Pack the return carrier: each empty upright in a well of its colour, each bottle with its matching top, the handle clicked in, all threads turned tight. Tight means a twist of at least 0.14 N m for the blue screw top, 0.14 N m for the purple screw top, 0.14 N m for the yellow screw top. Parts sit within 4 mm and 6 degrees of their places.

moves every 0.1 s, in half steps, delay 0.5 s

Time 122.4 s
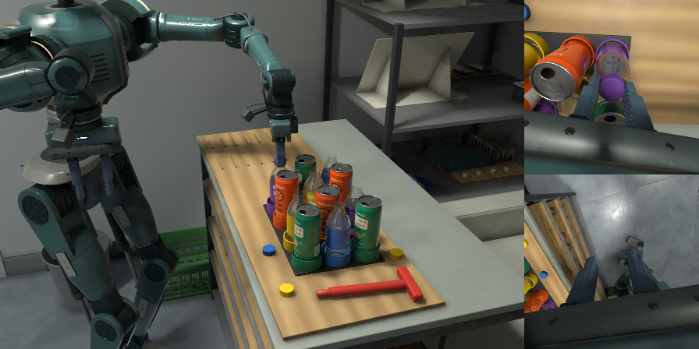C528 R428615441501600500403501476036e355575437 L510653551501600499505501600030e483583620

L501526504502624499500
L501526504502622499500
L501526502502622499500
L501526502502624499500
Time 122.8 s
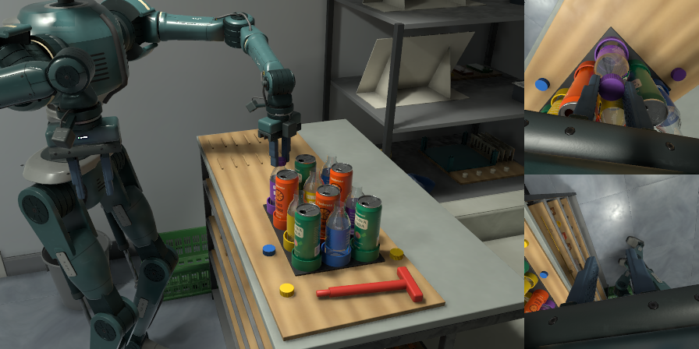C528 R428615441501600500403501476036e355574437 L510654551501600499579500561030e483583620

L501526502502624499500
L501526502502622499500
L499526503502622499500
L499526503500622500500
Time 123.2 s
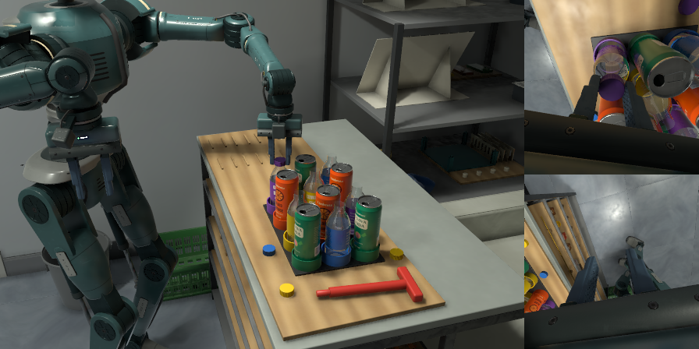C528 R428615441501600500403501476036e355574437 L510654551501600499598499480030e483583620

L499526503500622500500
L499524503502624499500
L499522503502620499500
L498514501501598502500
